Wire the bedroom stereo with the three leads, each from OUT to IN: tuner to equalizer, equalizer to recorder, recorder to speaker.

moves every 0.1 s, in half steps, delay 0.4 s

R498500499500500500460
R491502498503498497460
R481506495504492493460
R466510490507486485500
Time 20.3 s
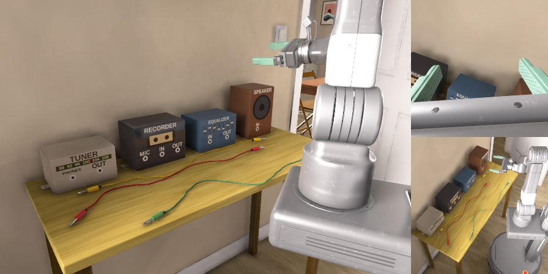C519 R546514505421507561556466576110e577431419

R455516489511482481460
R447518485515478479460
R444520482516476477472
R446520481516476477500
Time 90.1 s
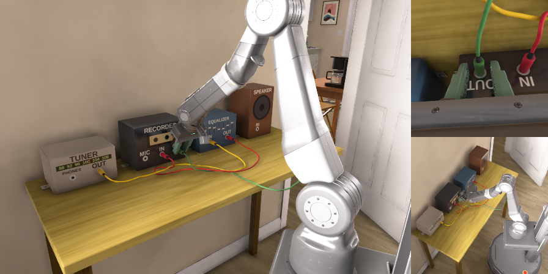C519 R478600504468585541422500438030e538488426

R609484507502528501500
R609492510500530500500
R609498510500530500500
R609500510501530498500
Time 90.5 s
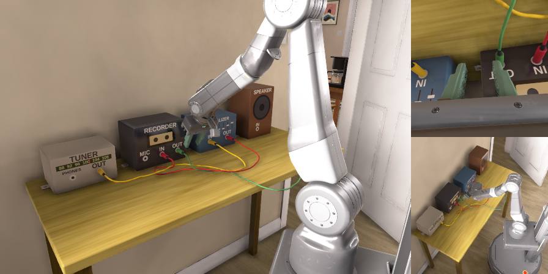C519 R491592504472585544415500447036e546484421

R610500508501532498500
R610498508501532498500
R609498510500532500500
R609498510500530500500
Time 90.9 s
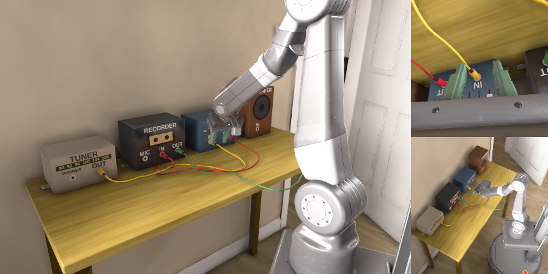C519 R515591506482585550406499467036e556481416

R610500508501530498500
R610500508501532498500
R610498508501532498500
R610498508501532498500
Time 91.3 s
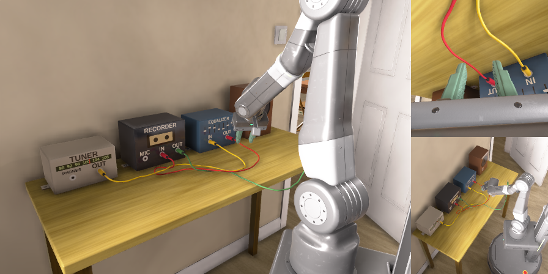C519 R538591508494585553401499489036e562480413

R610500508501532498500
R609502507501532498500
R606506507501530498500
R600514508501528498500
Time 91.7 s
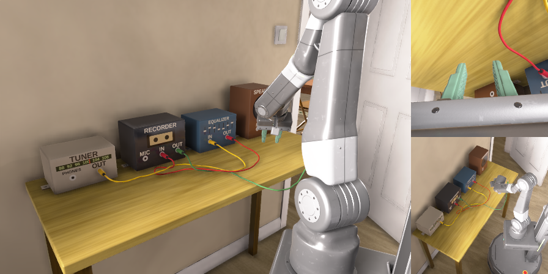C519 R562591509506584553401499512036e566480411

R592522508501528498500
R571524505500522497500
R547522503498514499500
R523512501500508500500
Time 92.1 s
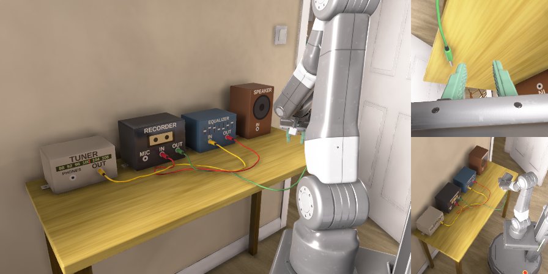C519 R585592511518584551406499534036e569480414

hold
hold
hold
hold
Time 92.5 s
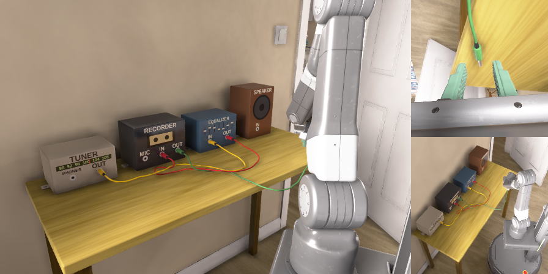C519 R599598512525584547412500547036e571482422

hold
hold
R497498500
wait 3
R503512505500500500494
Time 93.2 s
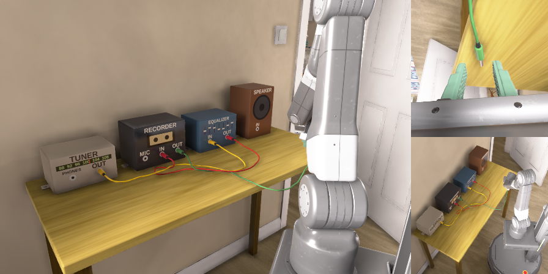C519 R599598512525584548412500548036e571482423

R508526512500502500500
R510536516
R509538518
R505532512501500498500
R502524504
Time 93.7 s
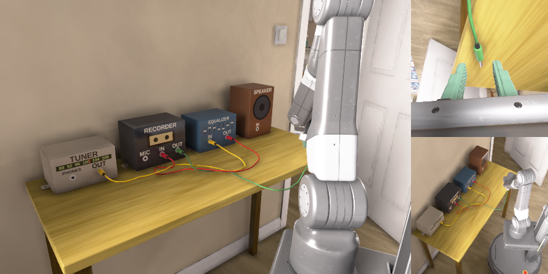C519 R600599513525584548412500548036e571482425

R500512500
hold
hold
R498498499500500500470
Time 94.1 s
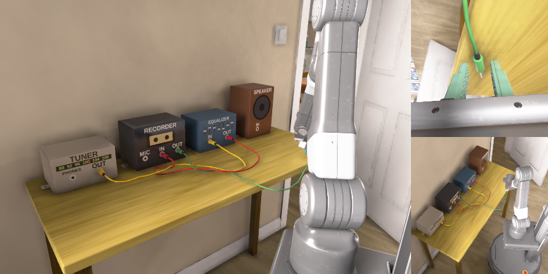C519 R601607516527584547413500549030e574485435

hold
hold
hold
hold
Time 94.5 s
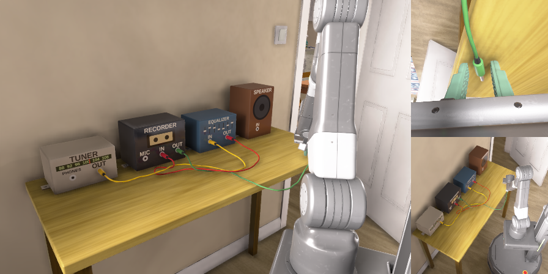C519 R601608516526584548413500549030e575486436

hold
R496482505500498500500
R489466517500494500500
R470462540500484500500
R456468560500472500500
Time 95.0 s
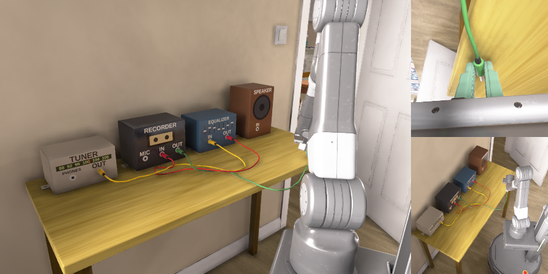C519 R601608517526584547413500549013e575486436

R454478558500466500500
R463486545500464500500
R471494535500464500500
R473498530500462500500
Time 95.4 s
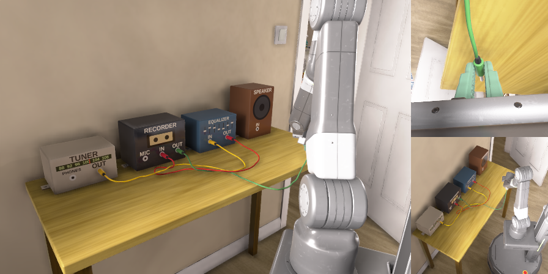C519 R599602521523584549410500543013e572485434

R474500528500462500500
R475498526500464500500
R475498526500464500500
R474498525500462500500
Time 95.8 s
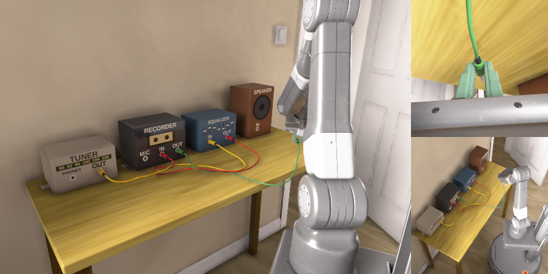C519 R590599532510584553402500519013e570486437

R473498527500462500500
R473498527500462500500
R473498530501462498500
R471498535503462500500
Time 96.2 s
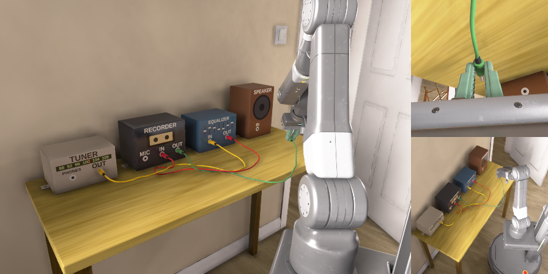C519 R585599538495584554400500492013e571487440

R460500545500464500500
R457500552500466500500
R460500548500472500500
R469500537502482501500
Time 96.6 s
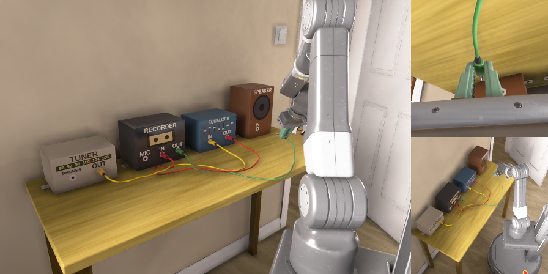C519 R579599545480584551407500464013e573489446

R482498519502492501500
hold
R501498498
hold
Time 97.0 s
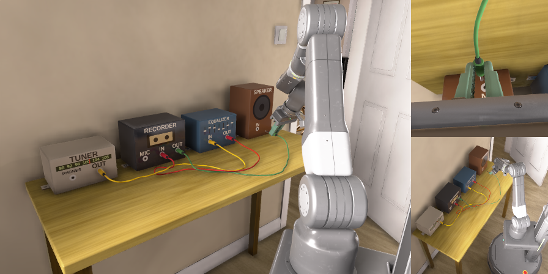C519 R571600555469584544418500442013e572495455

hold
hold
R492498506498500499500
R487498515
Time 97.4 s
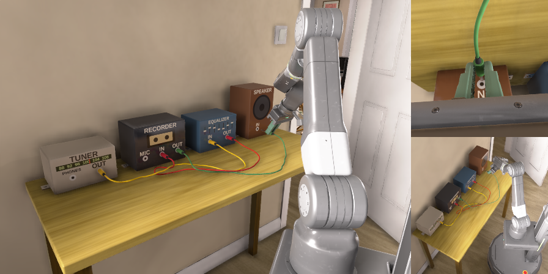C519 R569600558466584543421500439013e572496458

R485500518
R486500517500502500500
R487500513
R490498512
R487498515
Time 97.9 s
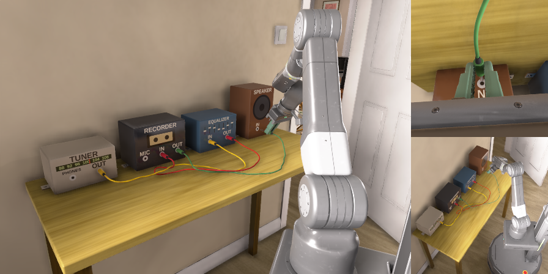C519 R568600560467584543421500439013e571497459

R485498518
R483498520
R482498522
R480498525
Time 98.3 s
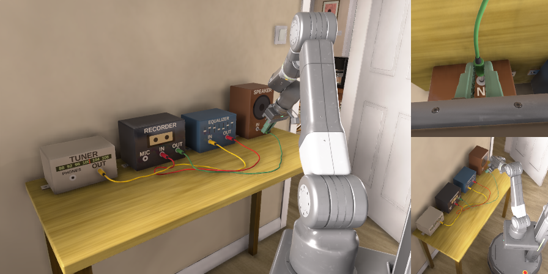C519 R565600563467584543420500440013e570498461

R477498528
R472498534
R470500540
R475500534
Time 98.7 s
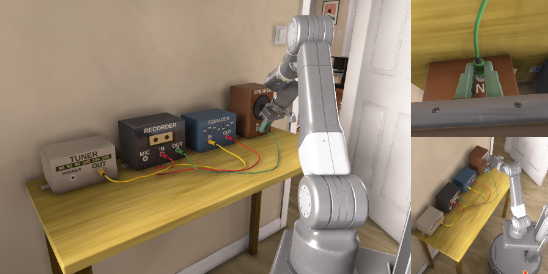C519 R563600566468585542420499440013e569500464

R482498522
R492498509
R501498498
R502498494
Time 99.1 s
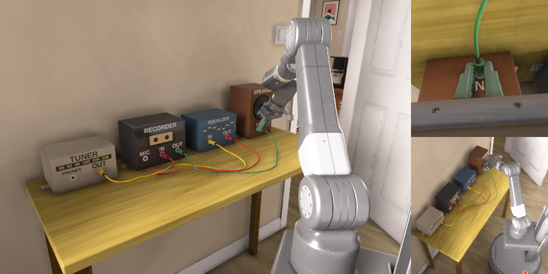C519 R561600568468586540420499440013e567502466

hold
hold
R498498499502500501518
R497498500
